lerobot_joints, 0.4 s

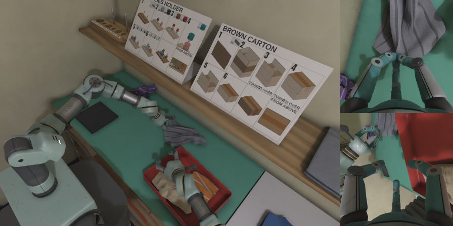R joints 79 53 -94 122 -123 31 40, 490 -61 120, 36 76 -54, -70 -16 -70, 59, tips 0 -38 147, 32 19 147, -32 18 147. L joints 102 23 -125 81 -112 50 -65, 679 138 64, 46 -9 -88, -44 -89 -14, 0, tips 0 6 148, 6 -3 148, -8 -6 148. Torso joints 295. Base. Camera 47 -437 1043, 53 46 -71, 70 -71 6
{"right_j1.pos": 79.0, "right_j2.pos": 52.7, "right_j3.pos": -93.7, "right_j4.pos": 122.4, "right_j5.pos": -122.6, "right_j6.pos": 30.8, "right_j7.pos": 40.5, "right_grip.pos": 41, "right_thumb_x.pos": 0.0, "right_thumb_y.pos": -37.8, "right_thumb_z.pos": 146.5, "right_index_x.pos": 32.3, "right_index_y.pos": 18.9, "right_index_z.pos": 147.2, "right_middle_x.pos": -32.2, "right_middle_y.pos": 18.5, "right_middle_z.pos": 146.9, "left_j1.pos": 101.9, "left_j2.pos": 22.9, "left_j3.pos": -124.6, "left_j4.pos": 80.8, "left_j5.pos": -111.9, "left_j6.pos": 50.4, "left_j7.pos": -65.5, "left_grip.pos": 0, "left_thumb_x.pos": 0.0, "left_thumb_y.pos": 6.1, "left_thumb_z.pos": 147.6, "left_index_x.pos": 5.7, "left_index_y.pos": -2.5, "left_index_z.pos": 148.0, "left_middle_x.pos": -8.5, "left_middle_y.pos": -5.7, "left_middle_z.pos": 148.4, "t1.pos": 294.7, "forward.pos": 0.0, "left.pos": 0.0, "turn_left.pos": 0.0}

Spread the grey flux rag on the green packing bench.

{"right_j1.pos": 79.0, "right_j2.pos": 52.7, "right_j3.pos": -93.8, "right_j4.pos": 122.4, "right_j5.pos": -122.5, "right_j6.pos": 30.8, "right_j7.pos": 40.4, "right_grip.pos": 42, "right_thumb_x.pos": 0.0, "right_thumb_y.pos": -37.7, "right_thumb_z.pos": 146.5, "right_index_x.pos": 32.1, "right_index_y.pos": 18.6, "right_index_z.pos": 147.1, "right_middle_x.pos": -31.9, "right_middle_y.pos": 18.2, "right_middle_z.pos": 146.9, "left_j1.pos": 106.6, "left_j2.pos": 35.6, "left_j3.pos": -126.1, "left_j4.pos": 97.0, "left_j5.pos": -122.4, "left_j6.pos": 49.6, "left_j7.pos": -53.6, "left_grip.pos": 30, "left_thumb_x.pos": 0.0, "left_thumb_y.pos": -22.5, "left_thumb_z.pos": 127.1, "left_index_x.pos": -28.2, "left_index_y.pos": 16.5, "left_index_z.pos": 116.0, "left_middle_x.pos": 27.5, "left_middle_y.pos": 16.3, "left_middle_z.pos": 116.4, "t1.pos": 294.7, "forward.pos": 0.0, "left.pos": 0.0, "turn_left.pos": 0.0}
